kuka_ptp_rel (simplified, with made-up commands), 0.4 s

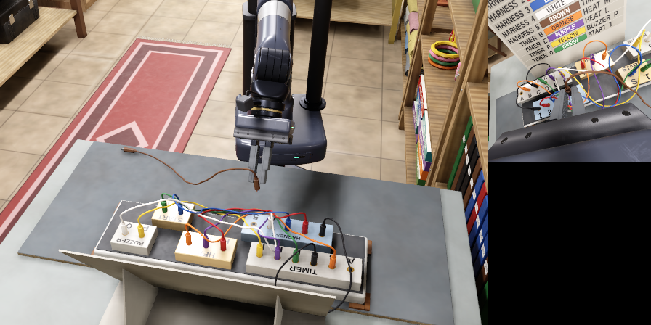R joints 4 25 67 -7 49 17, 658 -65 308, 62 -14 -77, -30 -95 -7, 10. Torso joints 297. Base. Camera 1468 -109 1022, -77 2 -64, 2 100 1

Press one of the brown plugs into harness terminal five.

PTP_REL {A1 0.49, A2 1.83, A3 9.22, A4 -3.44, A5 -14.66, A6 -2.36}
GRIP(0.0)
